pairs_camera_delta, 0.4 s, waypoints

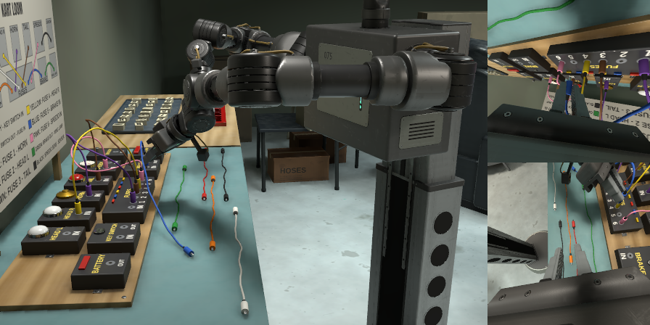R -106 -120 1574, 10 92 -37, -99 5 -14, 23. L -241 -12 1436, -65 50 57, -48 31 -82, 12. Base. Camera 536, -1 -95 -30

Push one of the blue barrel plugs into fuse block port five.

R: position x=+0 y=+0 z=+0 | L: position x=-19 y=+28 z=+20 rotation rx=-1.8 ry=+0.3 rz=+1.9 grip=-12 | base forward=+0 left=+0 turn_left=+0.0
